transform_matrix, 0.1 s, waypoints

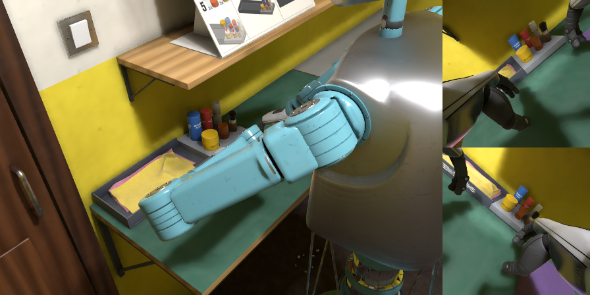R 393 -82 56, 7 7 -100, 100 -1 7, 49, tips 14 15 124, 21 79 125, 4 79 125. L 396 112 56, 7 -7 -100, -100 2 -7, 58, tips 15 -10 124, 21 -83 125, 4 -83 125. Base. Camera -217 738 813, 57 -57 -60, -75 -66 -9
right matrix: 0.006 0.998 0.067 0.393 0.998 -0.011 0.070 -0.082 0.070 0.067 -0.995 0.056; gripper: 0.049; thumb: 0.014 0.015 0.124; index: 0.021 0.079 0.125; middle: 0.004 0.079 0.125
left matrix: -0.021 -0.998 0.066 0.396 -0.997 0.016 -0.071 0.112 0.070 -0.067 -0.995 0.056; gripper: 0.058; thumb: 0.015 -0.010 0.124; index: 0.021 -0.083 0.125; middle: 0.004 -0.083 0.125
base: 0.000 0.000 0.000

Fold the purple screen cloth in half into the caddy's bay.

right matrix: 0.007 0.994 0.106 0.382 0.997 -0.016 0.082 -0.164 0.083 0.106 -0.991 0.049; thumb: 0.015 0.015 0.124
left matrix: -0.027 -0.994 0.104 0.385 -0.996 0.018 -0.084 0.030 0.082 -0.105 -0.991 0.050
